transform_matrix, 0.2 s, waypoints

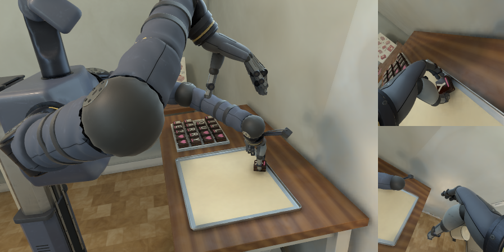R 489 -141 407, 0 0 -100, 100 0 0, 96, tips 15 -12 123, 21 106 124, 4 106 125, -13 107 122, -28 104 102. L 629 132 30, 0 0 -100, -34 -94 0, 46, tips 15 -16 124, 24 -77 126, 7 -78 125, -10 -40 66, -21 -39 59. Camera 374 -742 601, 1 91 -41, 99 -5 -10
right matrix: 0.000 1.000 -0.001 0.489 1.000 0.000 0.000 -0.141 0.000 -0.001 -1.000 0.407; gripper: 0.096; thumb: 0.015 -0.012 0.123; index: 0.021 0.106 0.124; middle: 0.004 0.106 0.125; ring: -0.013 0.107 0.122; little: -0.028 0.104 0.102
left matrix: 0.940 -0.341 0.000 0.629 -0.341 -0.940 0.003 0.132 -0.001 -0.003 -1.000 0.030; gripper: 0.046; thumb: 0.015 -0.016 0.124; index: 0.024 -0.077 0.126; middle: 0.007 -0.078 0.125; ring: -0.010 -0.040 0.066; little: -0.021 -0.039 0.059

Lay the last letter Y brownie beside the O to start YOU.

right matrix: 0.001 1.000 -0.001 0.489 1.000 -0.001 0.000 -0.141 0.000 -0.001 -1.000 0.408
left matrix: 0.940 -0.340 0.000 0.630 -0.340 -0.940 0.003 0.132 -0.001 -0.003 -1.000 0.027; gripper: 0.036; thumb: 0.015 -0.021 0.124; index: 0.024 -0.070 0.126; middle: 0.007 -0.072 0.125; ring: -0.011 -0.040 0.066
